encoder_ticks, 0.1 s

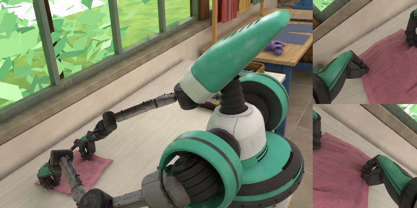R joints 88 15 -102 53 63 -39 56, 706 -49 19, 4 14 -99, 100 3 5, 1, tips 17 44 122, 22 59 125, 5 60 125, -12 53 122, -27 55 110. L joints 64 23 -56 62 37 -53 39, 703 131 19, 6 -15 -99, -100 -3 -6, 0, tips 13 -46 124, 20 -51 126, 5 -49 124, -13 -47 122, -28 -49 109. Torso joints 238. Base. Camera -261 801 880, 51 -73 -45, -84 -54 -7
3046,2218,891,2652,2761,1601,2686,1,17,44,122,22,59,125,5,60,125,-12,53,122,-27,55,110,2775,2306,1415,2751,2467,1445,2497,0,13,-46,124,20,-51,126,5,-49,124,-13,-47,122,-28,-49,109,238,0,0,2048

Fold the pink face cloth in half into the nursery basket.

3044,2216,890,2647,2763,1602,2683,0,18,65,112,20,43,119,5,50,121,-12,53,122,-27,56,110,2770,2320,1419,2783,2460,1436,2509,0,17,-64,115,20,-41,122,5,-47,122,-13,-51,122,-29,-52,109,237,0,0,2048
